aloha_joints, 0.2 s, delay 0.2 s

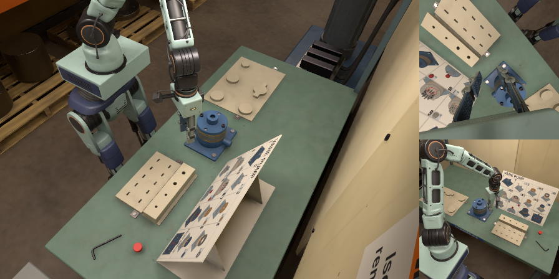R joints -31 31 -52 117 33 48 82, 442 -84 154, 0 0 -100, -84 53 0, 44. Torso joints 439. Base. Camera 809 -616 924, -29 55 -78, 86 51 4
[-0.547, 0.542, -0.916, 2.039, 0.580, 0.843, 1.430, 0.32, 0.439, 0.000, 0.000, 0.000]

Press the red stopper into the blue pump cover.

[-0.195, 0.633, -0.775, 1.893, 0.582, 0.850, 0.969, 0.32, 0.439, 0.000, 0.000, 0.000]
